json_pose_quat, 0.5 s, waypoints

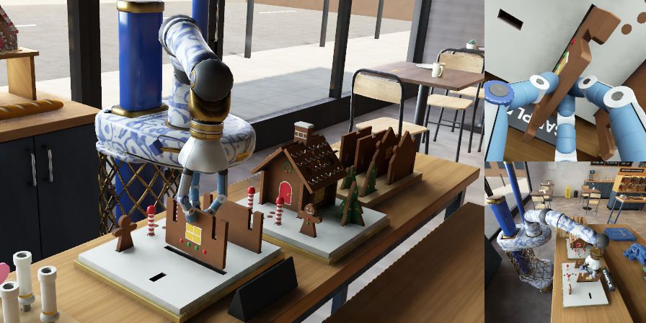R 512 -461 119, -1 -9 -100, -1 100 -9, 5, tips 0 -16 146, 5 5 146, -7 5 145. Base. Camera 1177 -1193 573, -58 75 -33, 78 63 6
{"arm": {"position": [0.512, -0.461, 0.119], "rotation": [0.006, 0.007, -0.999, 0.043], "gripper": 0.005, "thumb": [0.000, -0.016, 0.146], "index": [0.005, 0.005, 0.146], "middle": [-0.007, 0.005, 0.145]}, "base": [0.000, 0.000, 0.000]}

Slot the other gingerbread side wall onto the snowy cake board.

{"arm": {"position": [0.511, -0.460, 0.108], "rotation": [-0.004, 0.011, -0.999, 0.043], "gripper": 0.000, "thumb": [0.000, -0.007, 0.142], "index": [-0.004, -0.002, 0.140], "middle": [0.000, 0.000, 0.140]}}
